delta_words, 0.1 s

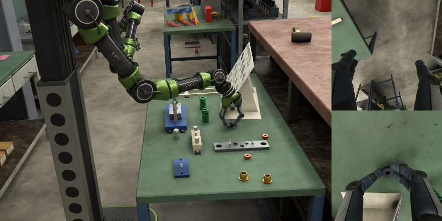R 248 796 1568, 0 100 0, -100 0 2, 16, tips 0 -16 145, 12 16 146, -12 17 147. L -264 568 2194, -6 99 15, -90 -12 41, 126, tips 0 75 145, 12 -74 147, -12 -74 147. Base. Camera 822, -3 41 91, 100 6 0

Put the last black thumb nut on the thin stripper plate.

R right 1 up 24 tipaway 0 close 15t500510496i500493498m500491497 L right 0 B500500500
